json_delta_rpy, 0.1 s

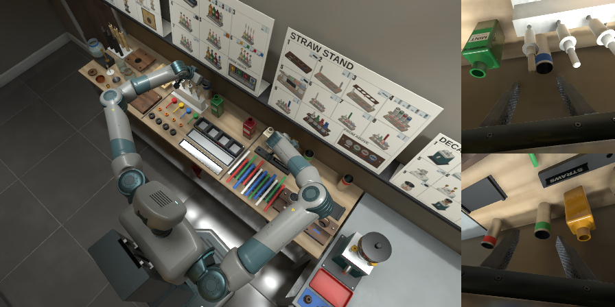R 754 -72 191, 52 -24 -82, 42 91 -1, 74. L 724 604 192, 58 7 -81, -12 99 0, 74. Base. Camera 72 -335 1488, 30 34 -89, 73 -69 -2

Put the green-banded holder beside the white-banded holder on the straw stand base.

{"right": {"position": {"x": 0.5, "y": 0.5, "z": 0.1}}}
